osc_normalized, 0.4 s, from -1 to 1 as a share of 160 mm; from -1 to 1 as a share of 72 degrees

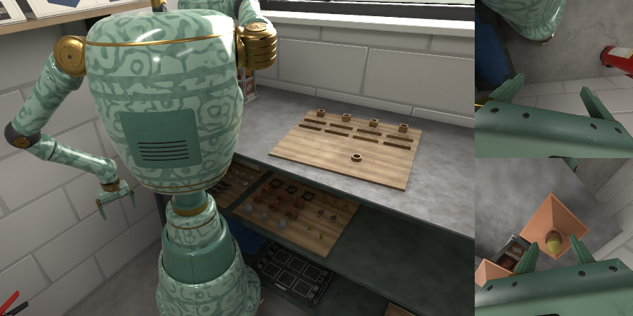R 538 4 1115, 0 0 -100, -29 96 0, 60. L 131 324 646, 1 1 -100, -56 83 0, 110. Base. Camera -834 -211 1497, 84 4 -54, 1 -100 -6

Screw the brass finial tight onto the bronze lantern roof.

[-0.001, -0.002, 0.080, 0.000, 0.000, 0.000, -0.09, 0.000, 0.000, 0.000, 0.000, 0.000, 0.000, -1.00, 0.000, 0.000, 0.000]
